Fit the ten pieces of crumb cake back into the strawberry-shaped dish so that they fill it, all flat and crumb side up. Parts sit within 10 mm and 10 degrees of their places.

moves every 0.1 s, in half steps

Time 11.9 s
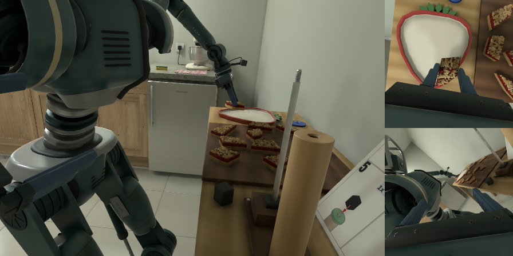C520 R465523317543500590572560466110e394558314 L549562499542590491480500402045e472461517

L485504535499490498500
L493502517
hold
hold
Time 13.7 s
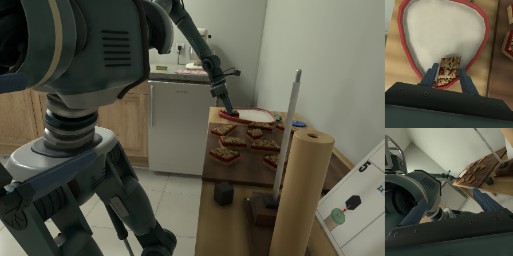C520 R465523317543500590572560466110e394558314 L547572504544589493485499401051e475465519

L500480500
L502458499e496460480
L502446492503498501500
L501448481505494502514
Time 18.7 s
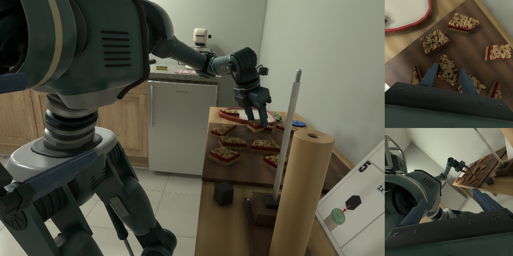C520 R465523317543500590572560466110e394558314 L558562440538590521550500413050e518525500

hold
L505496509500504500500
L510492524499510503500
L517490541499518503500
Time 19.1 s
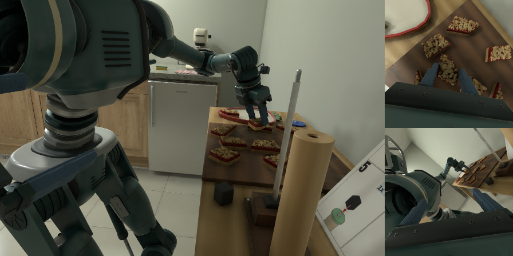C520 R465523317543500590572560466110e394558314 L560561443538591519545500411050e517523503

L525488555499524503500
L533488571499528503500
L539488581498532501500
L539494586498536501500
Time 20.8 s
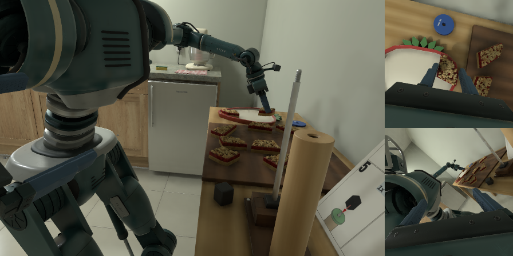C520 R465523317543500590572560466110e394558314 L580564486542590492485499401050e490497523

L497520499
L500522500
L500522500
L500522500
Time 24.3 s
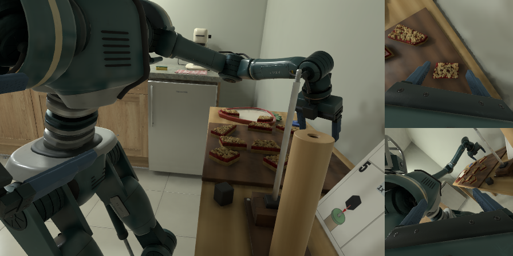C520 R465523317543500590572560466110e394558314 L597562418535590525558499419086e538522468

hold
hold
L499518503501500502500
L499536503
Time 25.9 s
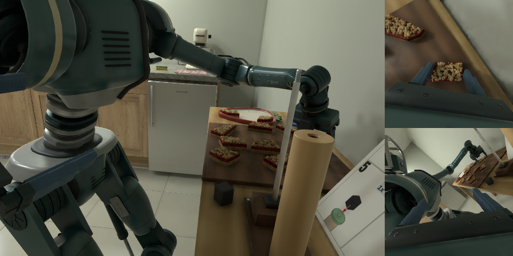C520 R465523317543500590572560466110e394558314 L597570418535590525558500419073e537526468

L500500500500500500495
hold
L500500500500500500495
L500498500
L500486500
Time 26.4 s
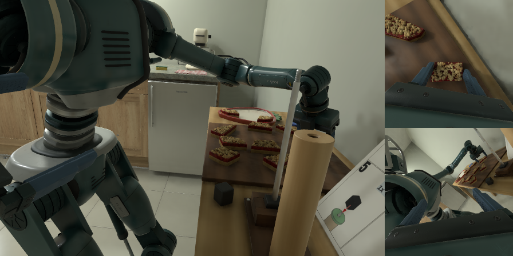C520 R465523317543500590572560466110e394558314 L597570418535590525558500419072e537526468

L500470500
L500460500
L500460500
L500474500
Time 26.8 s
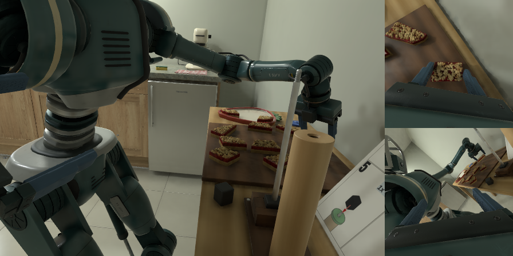C520 R465523317543500590572560466110e394558314 L597563418535590525558500419072e538523468

hold
hold
hold
L499498514498498501500
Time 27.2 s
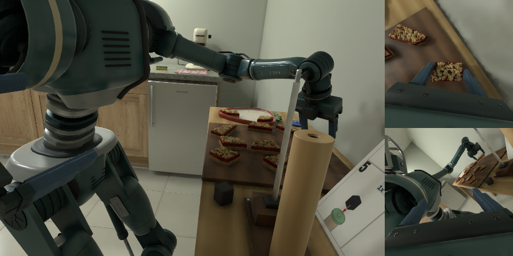C520 R465523317543500590572560466110e394558314 L597562419535590525558500419072e538522468

L495494530498494501500
L491492550498490501500
L488490570501486502500
L484490590499482503500
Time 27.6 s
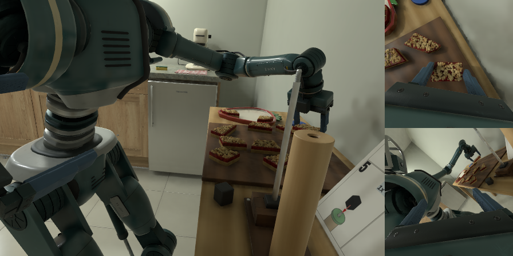C520 R465523317543500590572560466110e394558314 L595560431532591527565500424072e536522476

L481490601499478503500
L479492606500476500500
L479494609500478500500
L480496608501478502500
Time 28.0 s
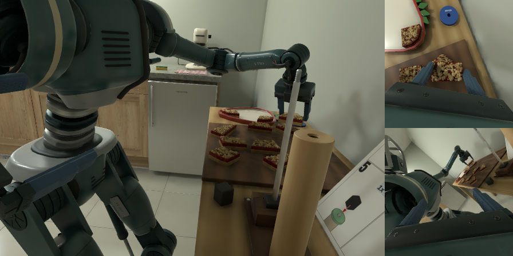C520 R465523317543500590572560466110e394558314 L591559451527591531576500434072e528520491

L480500608501476502500
L480502608500476500500
L480506608500478500500
L480508608502478499500
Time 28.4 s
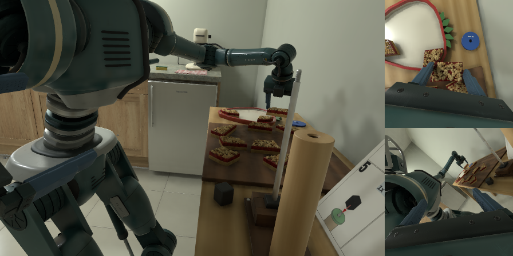C520 R465523317543500590572560466110e394558314 L587560478520591536587500450072e518517504

L481510605502478499500
L482510594502480499500
L485510578502484499500
L490508558503488501500
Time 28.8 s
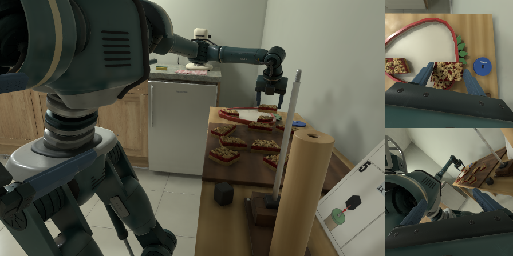C520 R465523317543500590572560466110e394558314 L583562497516591539593500463072e510513512

L491506539503492501500
L496504518
hold
hold
hold
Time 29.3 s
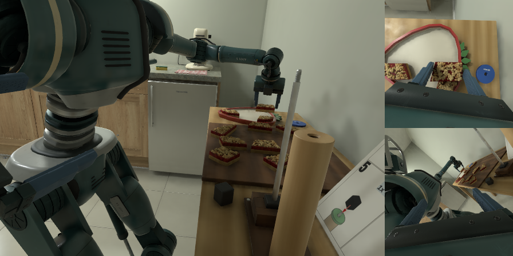C520 R465523317543500590572560466110e394558314 L583563500514590540594501465072e508512513

L500506500
L499514503
L499522503
L500522500
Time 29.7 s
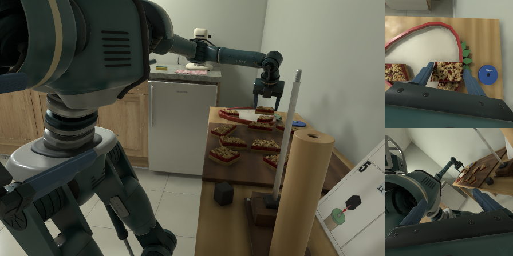C520 R465523317543500590572560466110e394558314 L582566501514590540594501465072e508512513

L500522496
L499520494
L500520496
L501520497499500498514
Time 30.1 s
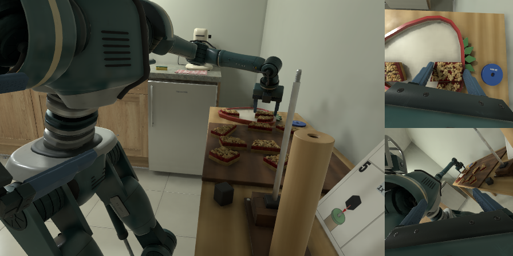C520 R465523317543500590572560466110e394558314 L582571500515590540594501465072e508514513

L500514500499500498506
hold
hold
hold
hold
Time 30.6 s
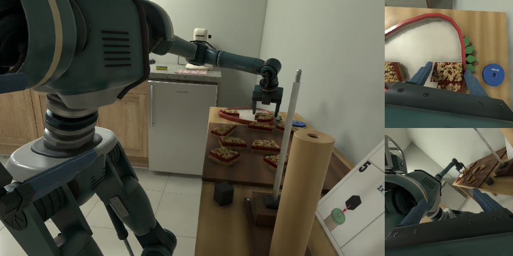C520 R465523317543500590572560466110e394558314 L582572500515590540594500465078e508514513

L500482500
L499464498
L502452495498502501500
L502452492499506503513
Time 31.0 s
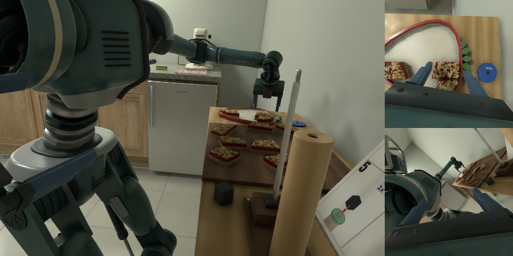C520 R465523317543500590572560466110e394558314 L582566499515591540593500464078e508513513

L504462486497510504500
L507474478493514504500
L510488468491520505500
L510496459491526505500
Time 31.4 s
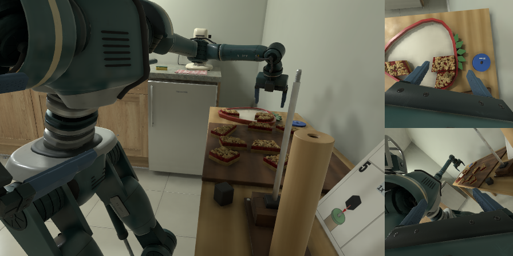C520 R465523317543500590572560466110e394558314 L584560493517593533588501452091e509512513

L511500453491528505500
L512502450491530505500
L514502450491532505500
L514500450492532506500
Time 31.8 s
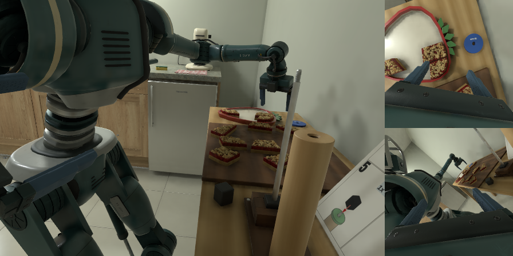C520 R465523317543500590572560466110e394558314 L587560483520595523574500433091e511513511

L514500450495532507500e519500485
L514500450495532507500e522502482
L514500450496532509500
L512502450495532512500
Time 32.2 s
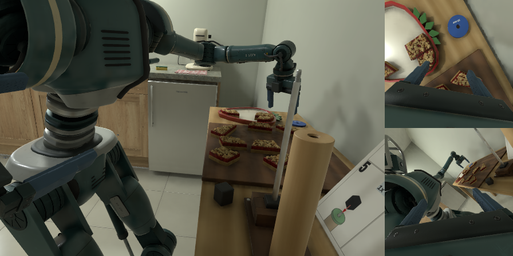C520 R465523317543500590572560466110e394558314 L589560472518597515556502417091e516514506

L512502450493530513500
L514500450494530514500
L514502450493532517500
L512504450491530516500
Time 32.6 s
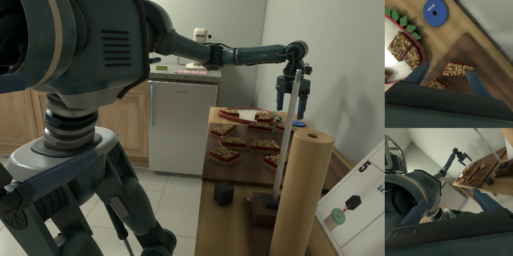C520 R465523317543500590572560466110e394558314 L592560461509599506535503406091e523516499

L510508456491526516500
L510512463493524513500
L507516471494518510500
L504516482495510507500
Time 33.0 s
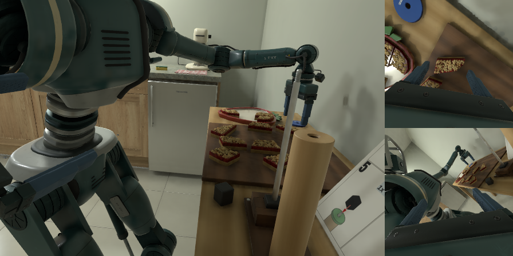C520 R465523317543500590572560466110e394558314 L594562454501600500520500402091e529517491

L501510493497504504500
hold
L500500500
hold
L501502502
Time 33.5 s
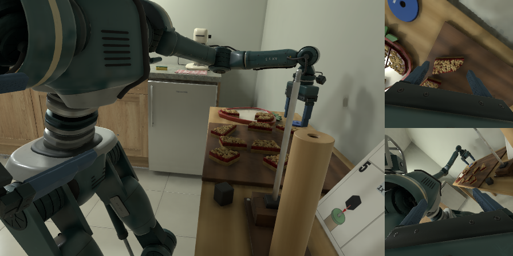C520 R465523317543500590572560466110e394558314 L594563453499600499519499402091e529518490

L501516502499502498500
L500532504501502497500
L500538504
L501534502
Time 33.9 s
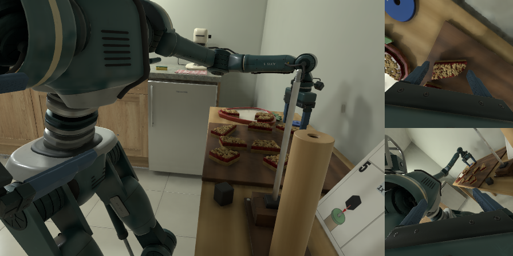C520 R465523317543500590572560466110e394558314 L594569454501600500518499402091e528520491

L500520500
hold
L500500500
L500500500500500500495
hold
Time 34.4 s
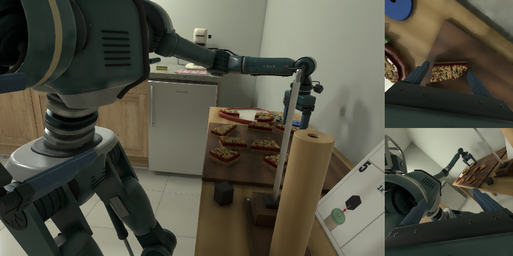C520 R465523317543500590572560466110e394558314 L594572454501600500518499402089e528521490

hold
L502500499500500500495
hold
L500500500500500500495
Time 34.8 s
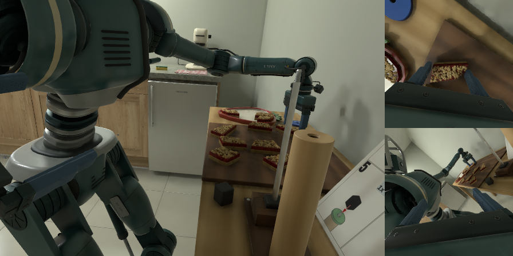C520 R465523317543500590572560466110e394558314 L594572454500600500518499402081e528521490

hold
L500500500500500500495
L500500500
hold
L500496500
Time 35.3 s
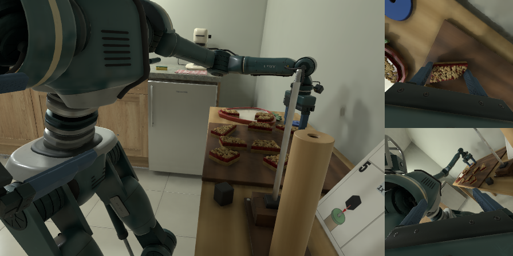C520 R465523317543500590572560466110e394558314 L594572454500600500518499402077e528521490

L500484500
L500470500500500500505
L500462500
L500460500
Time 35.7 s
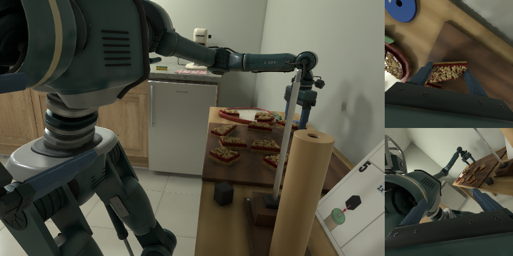C520 R465523317543500590572560466110e394558314 L594566454501600500518500402076e529519491

L500474500
hold
hold
hold
hold
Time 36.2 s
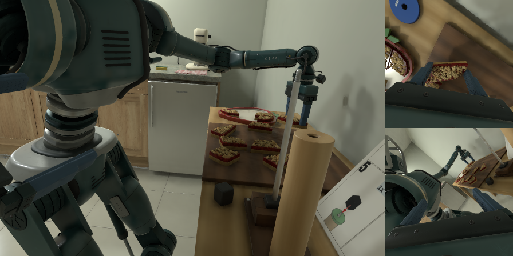C520 R465523317543500590572560466110e394558314 L594563454500600500518500402076e529517491

L496498505500504500500
L491498509500510500500
L486496516500518500500
L481494524500524500500
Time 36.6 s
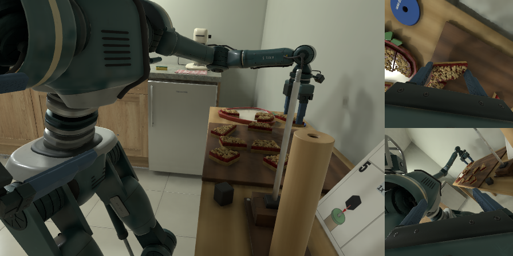C520 R465523317543500590572560466110e394558314 L592562456501600500508500400076e528517493

L477492533500530500500
L474492536500536500500
L472494537498538501500
L471494536499538503500
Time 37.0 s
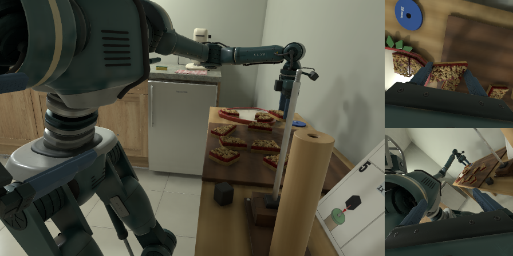C520 R465523317543500590572560466110e394558314 L586561464501600499481499402076e522515501

L471494536501538502500
L471494536500538500500
L472496537500538500500
L472496537500538500500
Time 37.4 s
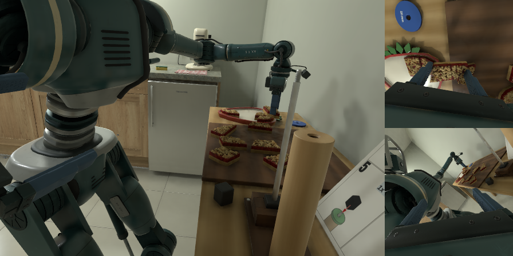C520 R465523317543500590572560466110e394558314 L580560472500600499454499411076e515513508

L472498537500538500500
L471498538501538502500
L472498537501538502500
L471498536500538500500
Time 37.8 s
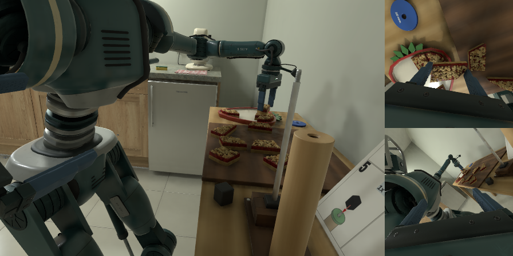C520 R465523317543500590572560466110e394558314 L575560479500600499433499426076e508509514

L471500536500538500500
L471500538500538500500
L471500538500538500500
L472500537500538500500
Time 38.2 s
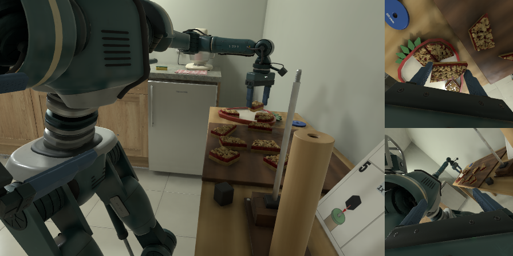C520 R465523317543500590572560466110e394558314 L568560488500600499413500451076e500504519

L471502536501538502500
L472502537501538502500
L472502537500538500500
L471504536500538500500
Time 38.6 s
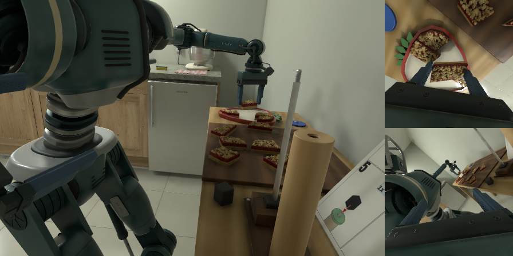C520 R465523317543500590572560466110e394558314 L562560496500600499402500478076e493499522

L470504537500538500500
L471504538500538500500
L472506537498540501500
L471508536499538503500
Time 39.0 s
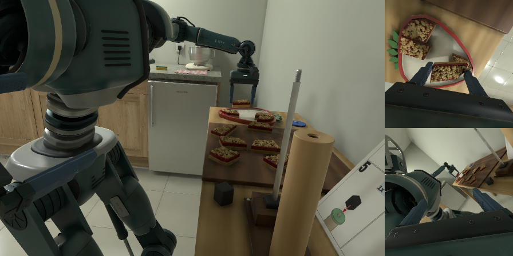C520 R465523317543500590572560466110e394558314 L556562504500600498400500507076e485493524

L472506537500538500500
L471506536500538500500
L474506532500534500500
L478506527500528500500e479490502
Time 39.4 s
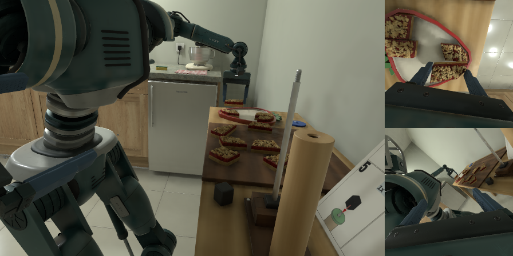C520 R465523317543500590572560466110e394558314 L550563511500600498406500533076e480488525

L486504521502520499500
L491502514502514499500
L495502507
hold
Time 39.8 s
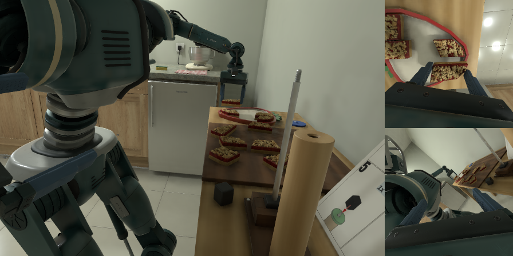C520 R465523317543500590572560466110e394558314 L548564514500600499409500541076e477487525

hold
hold
L500506500
L500512500
L500520500
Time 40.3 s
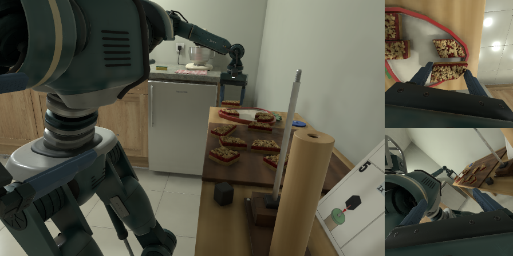C520 R465523317543500590572560466110e394558314 L548566514500600499409500541076e477487525

L499522498500502500500
L500522496
L499520494
L500520496
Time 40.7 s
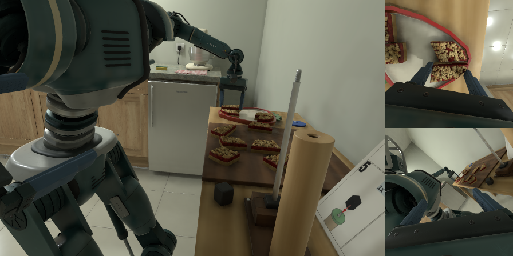C520 R465523317543500590572560466110e394558314 L548570513500600499409500542076e479488525

L499520498500500500514
L500514500500500500506
hold
hold
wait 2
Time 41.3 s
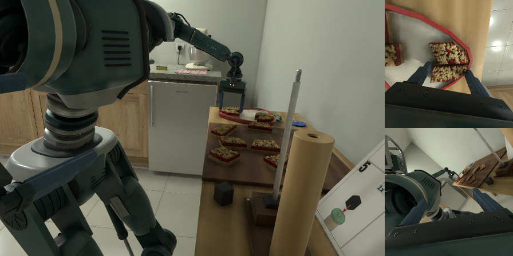C520 R465523317543500590572560466110e394558314 L548573513500600499409500541082e480489525

L500480500
L499460498
L499448494
L499448489501504497495
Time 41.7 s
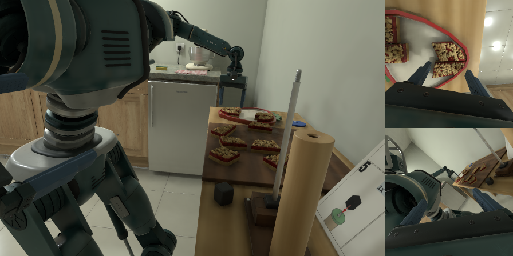C520 R465523317543500590572560466110e394558314 L548566512500600499409500542082e478487525

L496458480504510495500
L495472469507514492500
L493488456510520488495
L491496446511526487500
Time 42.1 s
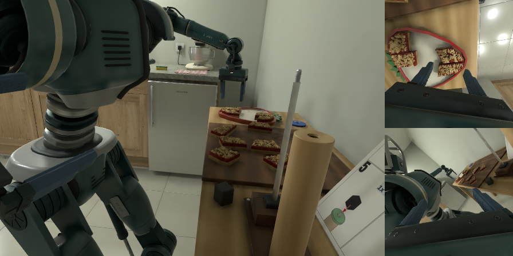C520 R465523317543500590572560466110e394558314 L547559506506600504414504551073e474483525

L489500438513528486500
L487500432512530484500e493498499
L486500431512530484500e496506502
L488500431510530485500
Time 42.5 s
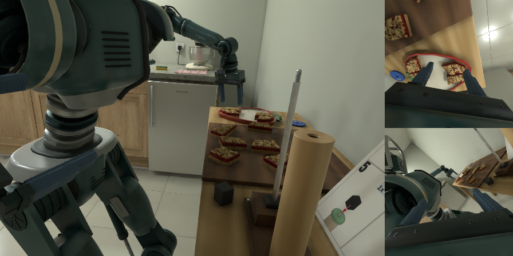C520 R465523317543500590572560466110e394558314 L544559492519598511428507569072e473483525

L488502431510530485503
L491502432510532488500
L502500436508532489500
L515500440506530490496
